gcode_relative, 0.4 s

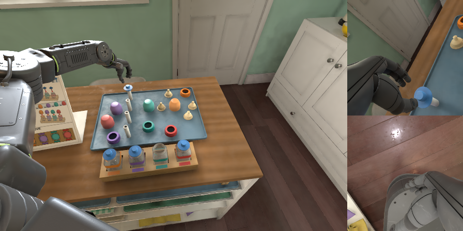R 181 -242 402, 47 68 -56, -40 -40 -83, 81, tips 13 -10 103, 18 89 104, 3 90 105, -11 90 102, -24 88 86. L 645 479 896, 0 -1 -100, -100 0 0, 29, tips 12 -18 104, 20 -60 105, 5 -60 105, -8 -34 55, -18 -33 50. Base. Head 22 48. Camera 126 31 1365, 62 25 -74, 38 -93 0

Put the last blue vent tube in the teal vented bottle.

T2 G91 G1 X-1.1 Y-0.1 Z-10.6 A0.0 B0.0 C0.0 S29.4
